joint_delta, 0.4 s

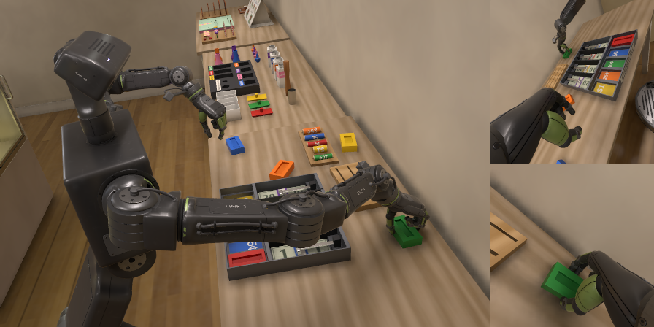R joints 77 19 -93 47 55 -51 54, 706 -193 27, 0 -1 -100, 98 -20 1, 51, tips 15 13 124, 24 79 125, 6 79 125, -10 40 66, -21 39 60. L joints 65 97 -64 122 112 -57 -31, 354 339 182, 0 -1 -100, -63 78 0, 14, tips 15 -26 124, 16 -68 125, 6 -43 74, -10 -41 66, -21 -39 60. Torso joints 453. Base. Camera 65 -896 847, 25 81 -53, 92 -37 -12

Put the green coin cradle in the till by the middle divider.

R500500500500500500500482t504545486i498477495m499478493r500500495l501501496 L500500500500500500500501t500500500i500500500m500499500l500500500 B500500500
